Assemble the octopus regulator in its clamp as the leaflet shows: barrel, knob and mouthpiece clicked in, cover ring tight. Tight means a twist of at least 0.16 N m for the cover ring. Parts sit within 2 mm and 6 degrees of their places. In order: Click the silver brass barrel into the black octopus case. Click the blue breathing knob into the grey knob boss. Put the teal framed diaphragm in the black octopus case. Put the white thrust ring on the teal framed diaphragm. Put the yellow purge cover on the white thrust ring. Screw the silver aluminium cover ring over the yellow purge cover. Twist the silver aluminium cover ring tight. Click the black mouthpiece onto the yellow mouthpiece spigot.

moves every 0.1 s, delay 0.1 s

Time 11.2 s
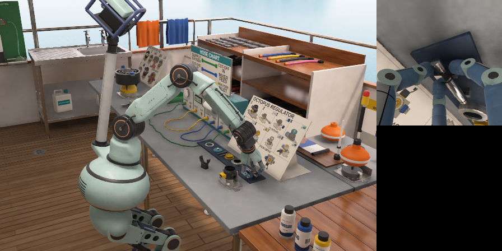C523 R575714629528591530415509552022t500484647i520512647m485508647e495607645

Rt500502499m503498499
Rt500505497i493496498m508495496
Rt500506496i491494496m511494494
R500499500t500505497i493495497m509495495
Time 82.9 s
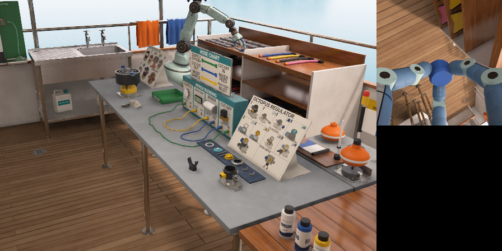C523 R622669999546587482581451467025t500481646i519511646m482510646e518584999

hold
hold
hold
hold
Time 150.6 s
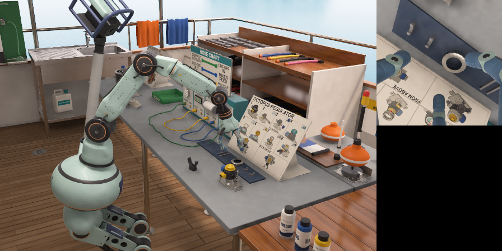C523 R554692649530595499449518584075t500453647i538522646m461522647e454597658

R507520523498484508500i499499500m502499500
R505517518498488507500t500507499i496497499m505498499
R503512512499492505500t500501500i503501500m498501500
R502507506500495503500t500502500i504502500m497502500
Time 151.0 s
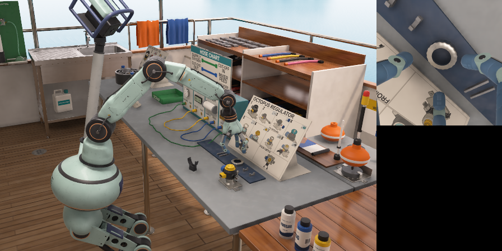C523 R556700659519598500430514570065t500456646i534519646m466520646e463604660

R501503502500497501500
hold
hold
R501505500500500502500
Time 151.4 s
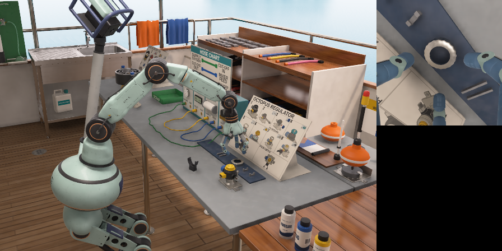C523 R556701660518598501427513567070t500457646i538521646m463521646e465606661

R503510500500500505500
R506517500500500509500
R507523500500500511500
R506524500500501509500
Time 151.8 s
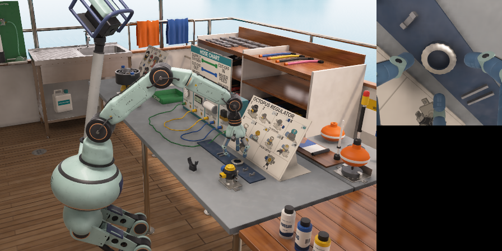C523 R558707660508600501426505567071t500457646i538522646m463521646e470612661

R503521500500501506500
R501516500
R500512500
R500506500
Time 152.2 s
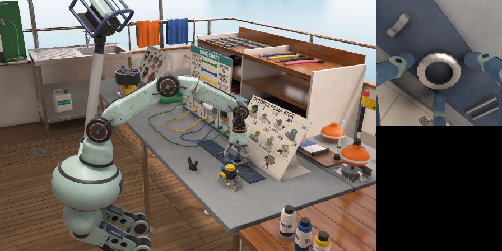C523 R559715660500600501427500568071t500457646i538522646m463521646e478621660

R500503500
hold
hold
Rt500505500i496498500m504498500
hold
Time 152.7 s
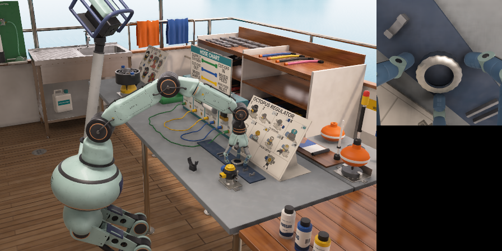C523 R559716660501600501427500568071t500457646i538522646m463521646e478622660

Rt500505500m504498500
Rt500505500i496498500m504498500
Rt500505500i496498500m504498500
Rt500505500m504497500
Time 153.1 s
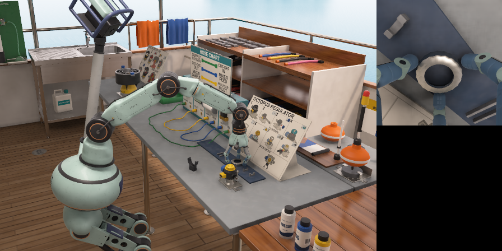C523 R559716660501600501427500568061t500463647i534519646m467519646e478622660

Rt500502500i496498500m504497500
Rt500504499i495497499m505497499
Rt500509497i488493497m512493496
Rt500514495i483490494m517490493
Rt500513496m516490494
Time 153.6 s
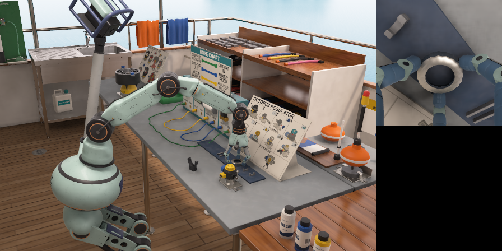C523 R559716660501600501427500568054t500466646i531518646m470518646e478622660

hold
hold
R500499500
R500496500
R500492499500499499500
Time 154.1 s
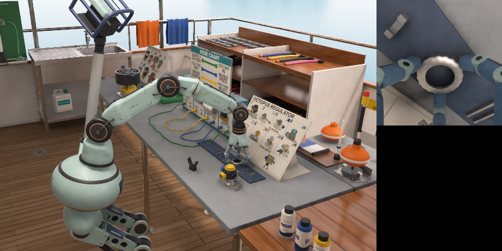C523 R559716660501600501427500568053t500466646i531518646m470517646e478622660

R499487498500499498500
R498480496500499494500
R496474493500499490500
R494469488499498486500
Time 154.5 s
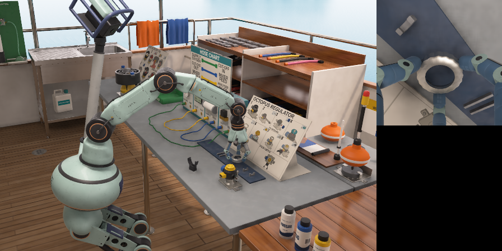C523 R559709659507600501426505567053t500466646i531518646m470517646e474617660

R492466483498497483500
R490466478497496481500
R488469474496496483500
R487475468496497488500
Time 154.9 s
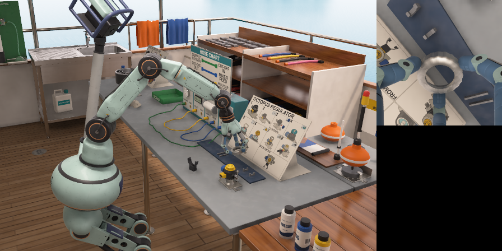C523 R556695650533594499427526563053t500466646i531518646m470517646e459601658

R487481464496497495500
R487487462497497502500
R488494462498498508500
R489500463498498512500
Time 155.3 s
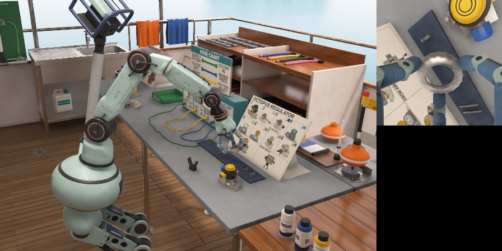C523 R550687634537593496425533558053t500466646i531518646m470517646e449594655

R489506465499498514500
R491509472500498512500
R493509479500498509500
R496507487499499505500
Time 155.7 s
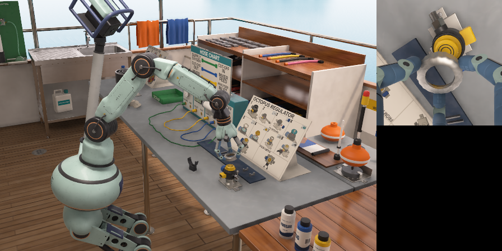C523 R545690621521598496419519555053t500466646i531518646m470517646e455598649

R498506492499499503500
hold
R499501499500500500500
hold
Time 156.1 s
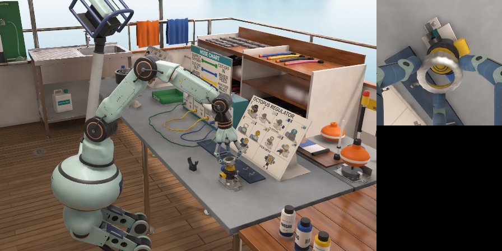C523 R544692618517598496417516554053t500466646i531518646m470517646e457600647

hold
R502506500
R502512500
R501513500
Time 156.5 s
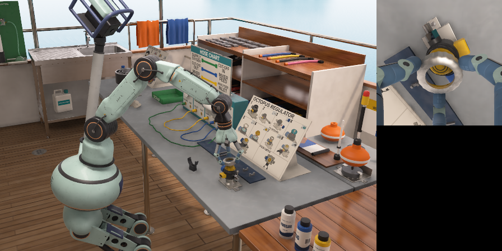C523 R544693618517598496417517554053t500466646i531518646m470517646e457600647

R500510500
R500508500
R500506500
R500504500
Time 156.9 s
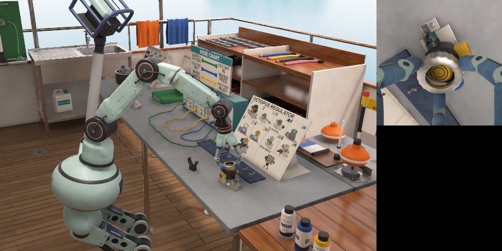C523 R545697618517598496417517554053t500466646i531518646m470517646e459602647

R501503500m516492495
R502502500500500501500
R502501499501500502500
R502501499501500504500
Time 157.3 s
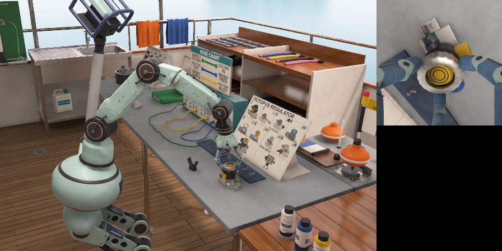C523 R545699618516599496417516554053t500467646i531518646m470518646e460602647

R503501499502499506500
R503501500502499507500
R503501499502499508500
R502501500502499507500
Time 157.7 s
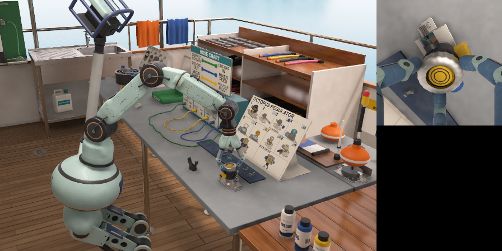C523 R546699617508600498416508554053t500467646i531518646m470518646e464606645

R501502500502499505500
R500503500
R500503500m515490494
R500503500
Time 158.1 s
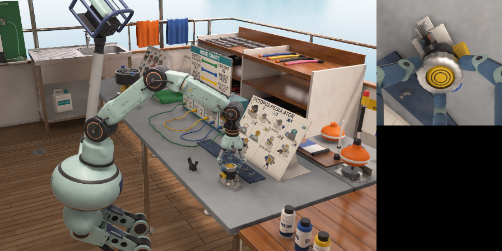C523 R546700617501600501415500552053t500467646i531518646m471518646e467610643

R500504500
hold
hold
R500501500
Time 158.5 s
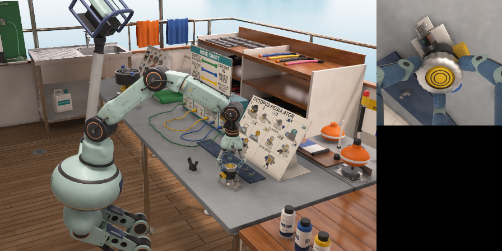C523 R546700617501600501415500552053t500467646i531518646m470518646e467610643

R500499500
R500498500
R500496500
R500493500
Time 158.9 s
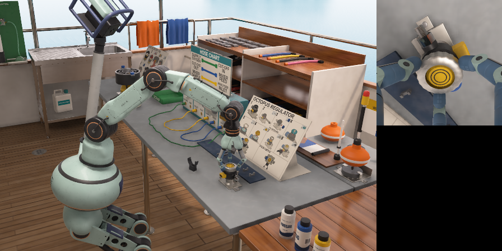C523 R546699617501600501415500552053t500467646i531518646m470518646e467610643

R500492500
R500493500
R500494500
R499495500499500498500
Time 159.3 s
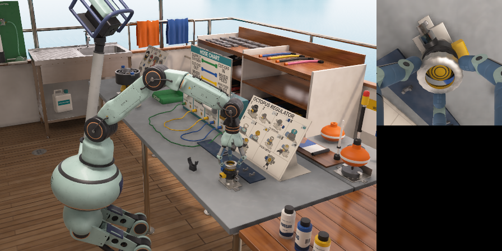C523 R546696617501600501415500552053t500467646i531518646m470518646e467609644

R498495500498501495500
R497493501498501492500
R497492501498501491500
R498493501498501492500
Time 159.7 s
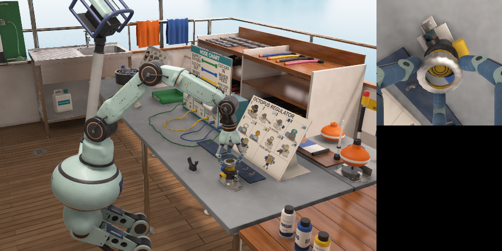C523 R545694617510600498416509553053t500467646i531518646m470518646e463605645

R498495501498501494500
R499498500499500496500
hold
hold
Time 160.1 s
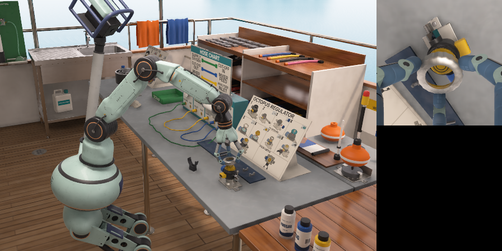C523 R545692617517598496417517554053t500467646i531518646m470518646e457600647

hold
R500505501
R500511500
R500512500500501500500
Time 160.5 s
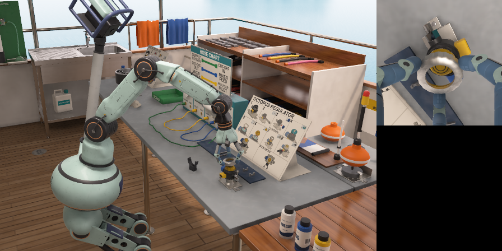C523 R545693618517598496417517554053t500467646i531518646m470518646e458600647

R500510500
R500508500
R500506500
R500505500
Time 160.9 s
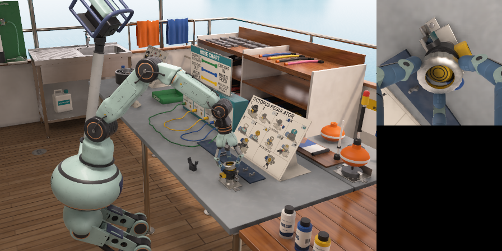C523 R545698617517598496418517554053t500467646i531518646m470518646e459602647

R500503500
R501502500500500501500
R502501499500500502500
R503501499501499504500
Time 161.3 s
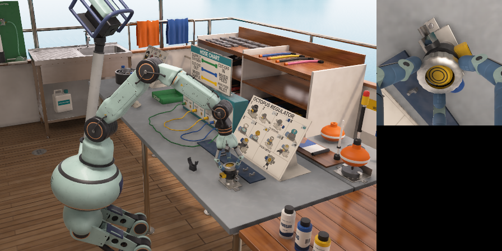C523 R545699617516599496418516554053t500467646i531518646m470518646e460602646

R503501499502499506500
R503501499502499507500
R503501499502499508500
R502501499502499507500
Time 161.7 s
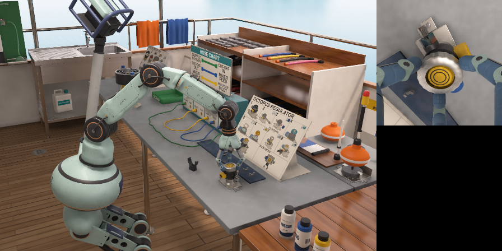C523 R546700617507600499416506553053t500467646i531518646m470518646e464606645

R501502500501499505500
R500502500
R500503500
hold
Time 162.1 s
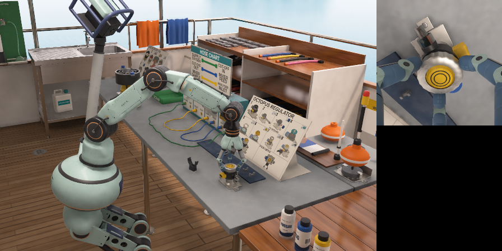C523 R546700617501600500415500553053t500467646i531518646m470518646e467610643

R500502500
hold
hold
R500502500501523500500
R501502500501547500500
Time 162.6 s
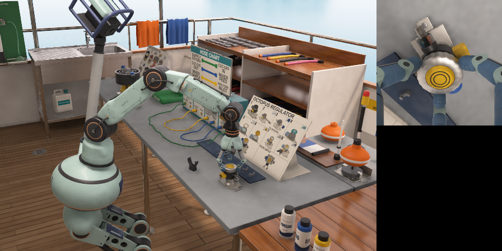C523 R546701617501600500417501556053t500467646i531518646m470518646e467610643

R500502499500555501500
R500502499500556501500
R500502500500556500500
R500502500500556500500
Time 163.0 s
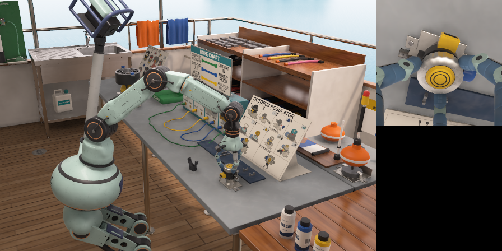C523 R546701617500600500484500599053t500467646i531517646m471518646e468611643

R500502500500556500500
R499502499500556500500
R499502500500556500500m514490495
R499502500501556500500
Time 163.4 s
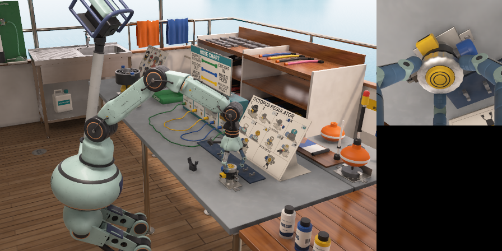C523 R545701617500600500563500578053t500467646i531517646m471518646e468611643

R500502500501556499500
R500502500500556500500
R499502500500555500500
R500502500500556500500
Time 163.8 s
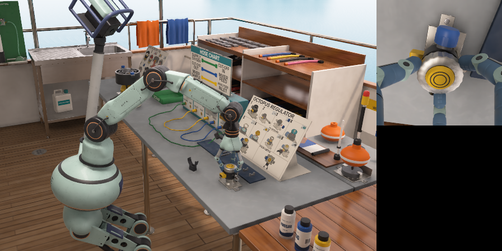C523 R545701617500600501600500506053t500467646i531517646m470518646e467610643

R500502501500557500500
R500502501500556500500
R500502501500555500500i483492494m514490495
R500502501500555500500
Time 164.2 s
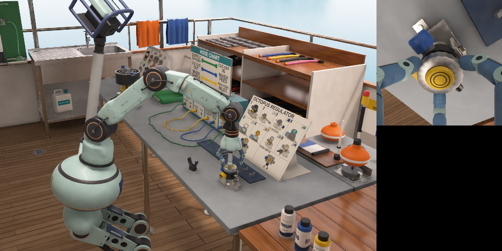C523 R545701617500600501571500430053t500467646i531518646m470518646e467610643

R500502500500556500500
R500502500500556500500
R500502500500556500500
R500502501500555500500
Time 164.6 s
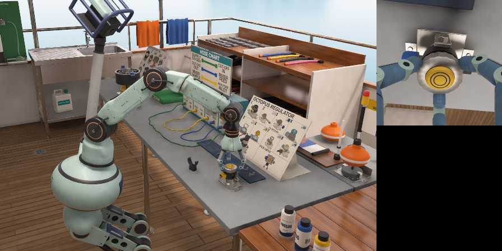C523 R545701618500600501496501400053t500467646i530518646m470518646e467610643

R500502501500556500500
R500502500500556500500
R501502500500556500500
R501502500500557500500
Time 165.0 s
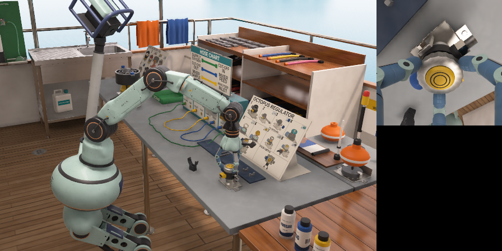C523 R546701617501600501424501435053t500467646i530518646m470518646e467610643

R500502500500556500500
R500502500500552500500
R501502500500533501500
R501502501500512501500i485490495m515490495
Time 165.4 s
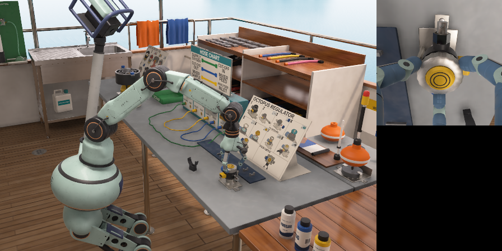C523 R546701617501600501400501501053t500467646i530518646m470518646e467610643

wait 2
Rt500506498i492495498m508495498
R500502500t500501500i499500500m500500501
Rt500498500i501501500m498501500
Rt500496500i503502500m497501500
Rt500497500i502501500
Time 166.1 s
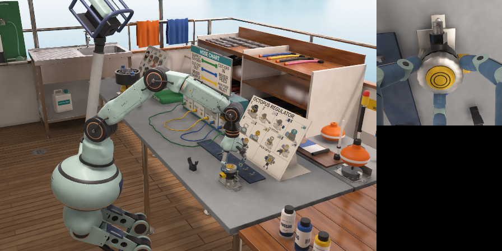C523 R546701617500600501401500511056t500466646i532519646m469519646e468611643

hold
Rt500498500i499500500
Ri500500501
R500499500500488500500t500498500m499501500
R500498500500466500500
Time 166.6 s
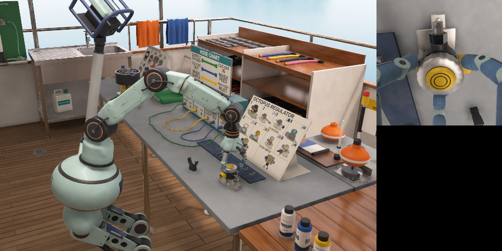C523 R546702617500600501401500511061t500462646i534520646m467519646e468611643

R499498500500450500500i501500500
R499498500500446500500
R499499499500445500500
R500499499500444500500
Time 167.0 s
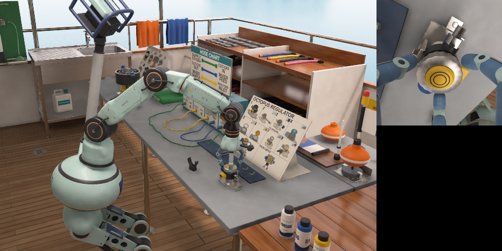C523 R545701617500600501414500449063t500461646i534520647m466520646e468611643

R500500500500445500500
R500500500500446500500
R500500500500445500500
R500500500500444500500
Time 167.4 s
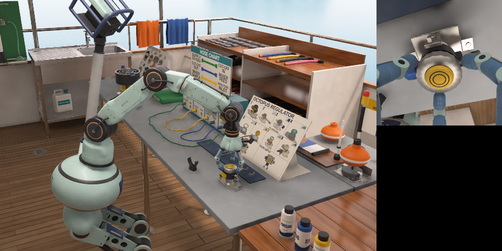C523 R545701617500600500479500402063t500461646i535520647m466520646e467610643

R500500500500444500500
R500500500500445500500
R500500500500446500500
R500500500500445500500
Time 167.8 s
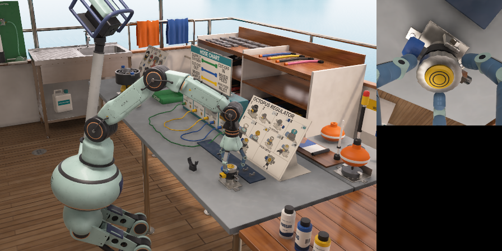C523 R545701617501600500559500419063t500461646i535520647m466520646e467610644

R500500500500444501500
R500500500500444501500
R501500500500445500500
R500500500500446500500
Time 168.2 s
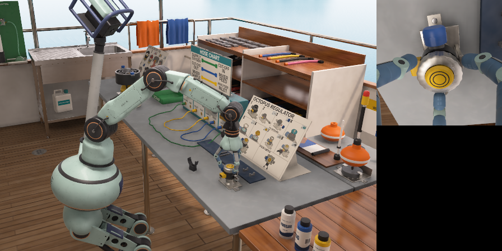C523 R545701617500600500600500491063t500461646i535520647m466520646e467610643

R500500500500445500500
R500500500500444500500
R500500500500446500500
R500500500500446500500
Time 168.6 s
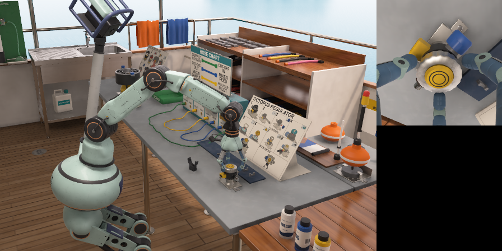C523 R545701617501600501574499567063t500461646i535520647m466520646e467610643

R500500500500445500500
R500500500499445500500
R500500500499444500500
R500500500500445500500
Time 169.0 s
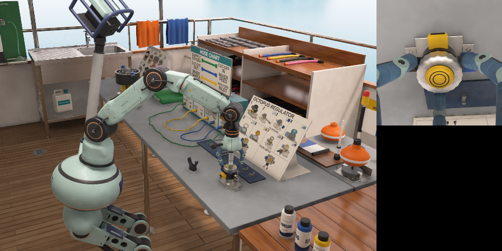C523 R545701617501600501500499600063t500461646i535520647m466520646e467610643

R500500500500445500500
R500500500500445500500
R500500500500457500500t500504501i496497500m503498501
R500500500500479500500
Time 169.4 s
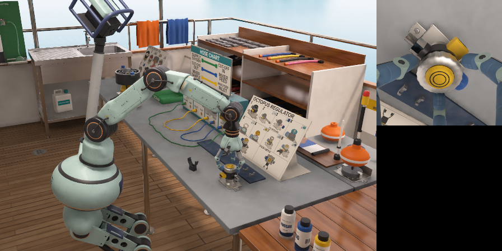C523 R545701617500600501426500567063t500461646i535520647m466520646e467610643

Rt500504500i495498500m504497500
Rt500506500i495498500m505497500
Rt500504499i496498499m504498499
Rt500510497i489493496m512493496
Rt500515494i481489492m519489492
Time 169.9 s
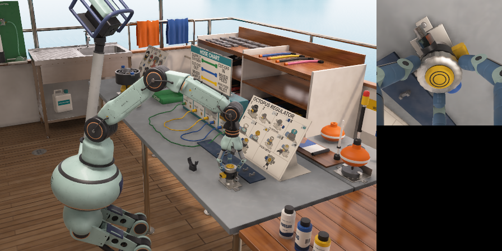C523 R546701617500600501415500553054t500466647i531517646m470518647e467610643

Rt500517494i478488491m522487491
R500500500500513500500m521488492
R500499500500535500500i479488492
R500499500500549500500
R500500500500554500500
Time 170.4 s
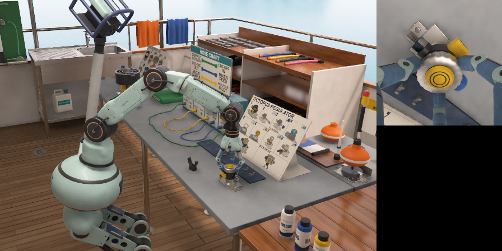C523 R546701617500600501437500578053t500466646i530517646m470518646e468611643

R500500500500556500500
R500499500500556500500
R500499500500555500500
R500500501500555500500
